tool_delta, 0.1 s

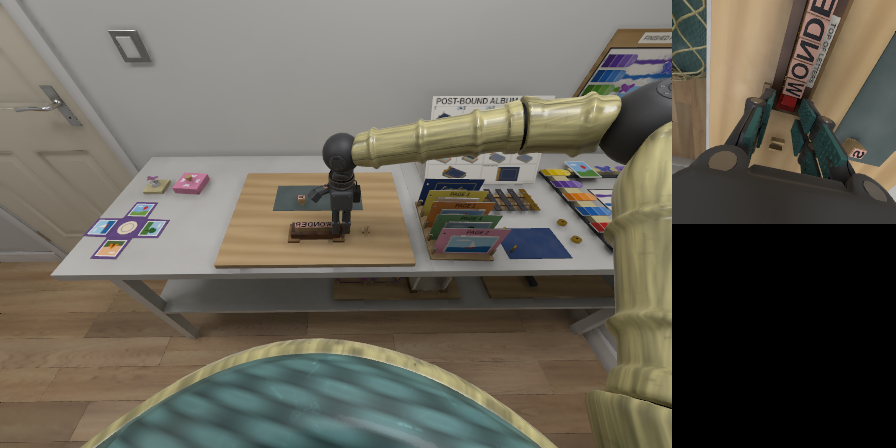R 14 535 487, 0 100 0, -1 0 100, 33. Camera 601, 0 74 67, 100 0 0

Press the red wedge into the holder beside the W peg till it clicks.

R500500489500500500520
